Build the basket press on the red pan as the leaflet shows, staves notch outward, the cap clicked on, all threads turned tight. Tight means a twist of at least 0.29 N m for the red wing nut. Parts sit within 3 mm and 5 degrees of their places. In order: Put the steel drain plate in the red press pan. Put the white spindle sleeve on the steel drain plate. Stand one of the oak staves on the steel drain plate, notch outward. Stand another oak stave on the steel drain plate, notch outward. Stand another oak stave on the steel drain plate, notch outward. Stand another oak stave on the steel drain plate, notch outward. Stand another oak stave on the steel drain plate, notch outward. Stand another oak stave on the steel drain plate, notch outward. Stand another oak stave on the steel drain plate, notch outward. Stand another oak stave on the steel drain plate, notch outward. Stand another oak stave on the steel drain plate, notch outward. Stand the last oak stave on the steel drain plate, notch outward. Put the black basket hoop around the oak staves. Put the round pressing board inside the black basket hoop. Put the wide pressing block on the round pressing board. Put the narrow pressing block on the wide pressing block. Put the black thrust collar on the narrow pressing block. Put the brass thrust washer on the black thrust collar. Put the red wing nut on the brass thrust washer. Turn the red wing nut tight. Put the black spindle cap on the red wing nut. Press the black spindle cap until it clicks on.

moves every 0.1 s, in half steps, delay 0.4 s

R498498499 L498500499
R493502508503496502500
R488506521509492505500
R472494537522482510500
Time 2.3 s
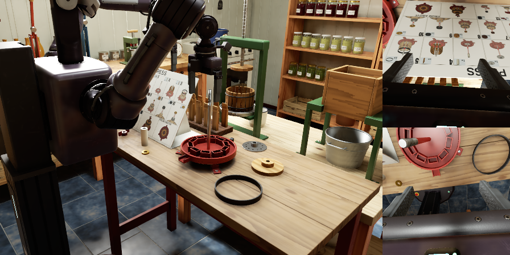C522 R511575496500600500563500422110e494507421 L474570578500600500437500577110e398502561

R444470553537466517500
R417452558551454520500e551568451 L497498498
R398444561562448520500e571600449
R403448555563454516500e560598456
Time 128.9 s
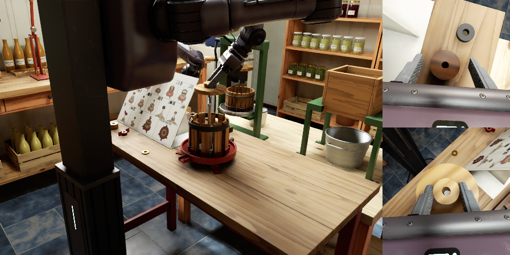C522 R516571517436577498497500600043e575502444 L477630631459586531561500579078e454525579

R498592499 L498518496e511530481
R499578497
R498558496
R499536497 L497496498
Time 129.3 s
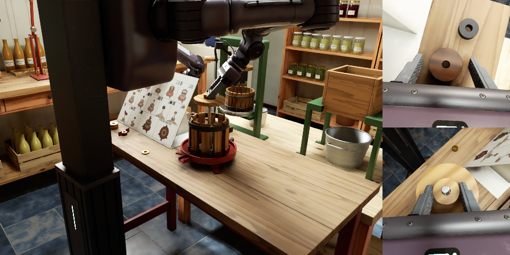C522 R516583517436576497496501600043e575507447 L477636630459586531561500579078e456532576

R499520497
R498508499
hold
hold
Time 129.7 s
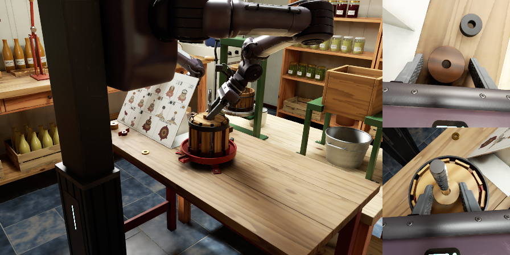C522 R516601517436576497496500600043e574515451 L477639630459586532561500579078e456535575

hold
hold
L496498500
hold
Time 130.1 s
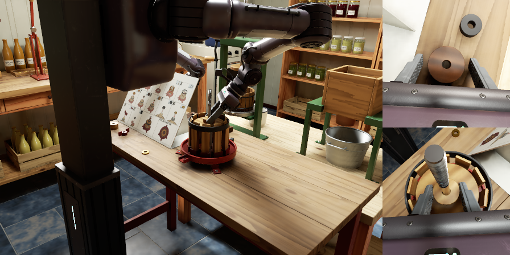C522 R516604517436576498496500600043e574516451 L477639630459586532561500579078e456535575

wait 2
R498502499500500500512 L498496496500500500460
L498496496500500500460
L497498498500500500460
L497498498500500500460
L498498496500500500460
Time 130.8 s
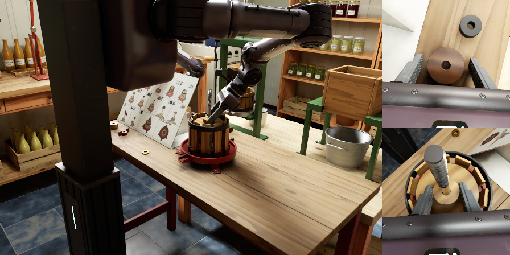C522 R516604517436576498496500600043e574516451 L477639631459585532561500579078e456535575

L498498496500500500490
R502498497 L498496496500500500490
R509488496 L497496498500500500490
R524472491500498496500 L497486498
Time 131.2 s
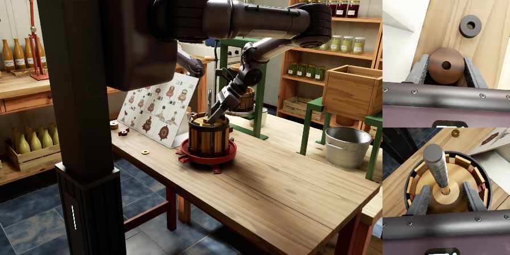C522 R516604517435576498496500600055e574516451 L477639631459585532561500579057e457535574

R540456475502494492500 L496472495
R550452446502490489500 L510454490501512498500
R555460414502488485500 L536432477500536500500e469446533
R554470395503486483500 L563416463500556500500
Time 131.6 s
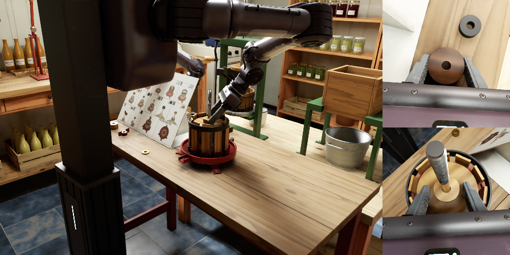C522 R518602517436577497496500600055e574515451 L477639631459585531561501579057e457535574

R551478389503484483500 L582412451500568500500
R548486401503484483500e490478425 L591416439500574500500
R542494420500484484500 L591420431500576500500
R530498444498488487500 L588424424500578500500
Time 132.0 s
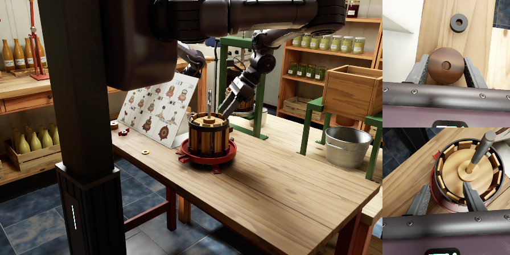C522 R529593503444583494489499599055e575507439 L483627628466586539575500567056e451526581

R520498465500492493500 L582426418500580500500e491438499
R510498483 L574428409498584499500e484438500
R502498492499498497500 L565430397498586499500
L554432388498588499500
